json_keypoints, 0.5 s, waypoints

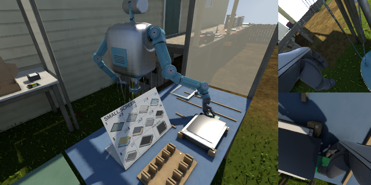R -43 -755 899, -58 -79 -20, 15 14 -98, 10, tips 15 34 124, 21 61 125, 4 59 125. L 90 256 733, 0 0 -100, -98 21 0, 40, tips 15 -19 125, 21 -75 125, 4 -75 126. Base. Camera -945 -844 1552, 66 55 -50, 62 -78 -4
{"right": {"points": [26.4, -660.2, 923.5, -45.4, -757.1, 913.9, -40.7, -752.9, 884.3], "thumb": [14.9, 34.5, 123.9], "index": [21.3, 60.6, 125.3], "middle": [3.5, 59.0, 124.9]}, "left": {"points": [90.2, 255.5, 853.5, 60.7, 262.1, 733.5, 119.8, 249.2, 733.5], "thumb": [15.2, -19.1, 124.6], "index": [21.0, -74.5, 124.9], "middle": [4.2, -74.5, 125.5]}, "base": [0.0, 0.0, 0.000]}

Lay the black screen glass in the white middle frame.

{"right": {"points": [56.5, -667.5, 932.5, -15.3, -764.3, 923.1, -10.5, -760.3, 893.6], "thumb": [14.4, 33.7, 123.6], "index": [20.7, 59.8, 125.4], "middle": [2.7, 59.6, 124.9]}, "left": {"points": [90.8, 255.0, 853.0, 60.7, 261.9, 733.1, 120.0, 248.7, 732.9], "thumb": [15.4, -18.9, 123.8], "index": [21.0, -74.3, 124.8], "middle": [4.2, -75.0, 125.0]}, "base": [-0.5, -0.1, 0.000]}
